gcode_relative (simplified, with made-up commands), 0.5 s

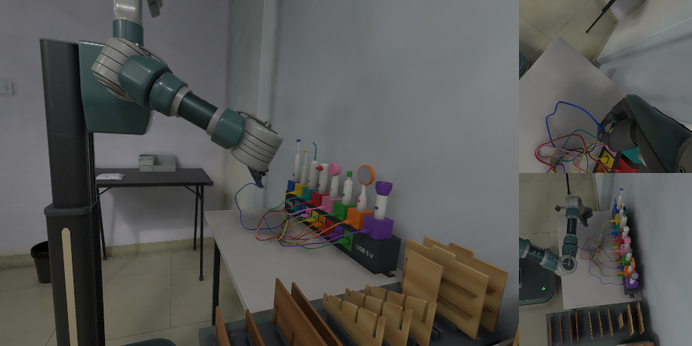R 478 28 158, 23 -49 -84, 28 86 -43, 0, tips 16 38 124, 16 59 126, 6 45 65, -10 43 57, -22 41 52. Base. Camera 153 -820 355, 35 92 -17, 94 -34 6

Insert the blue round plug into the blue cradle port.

G91 G1 X80.7 Y79.0 Z-16.1 A4.3 B-11.7 C14.7 S0.0
M100 (thumb) 0.0 1.1 -0.1
M100 (index) 0.0 -1.1 -0.1
M100 (middle) 0.0 0.4 -1.0
M100 (ring) 0.0 0.3 -0.9
